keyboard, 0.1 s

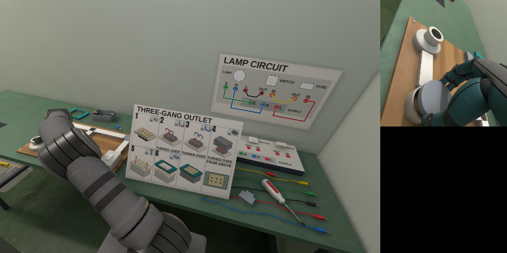R -502 536 555, -1 100 1, -73 -1 69, 48, tips 13 9 104, 18 70 105, 3 70 105. Base. Camera 600, 5 58 81, 100 -8 0

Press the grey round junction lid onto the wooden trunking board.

> x15
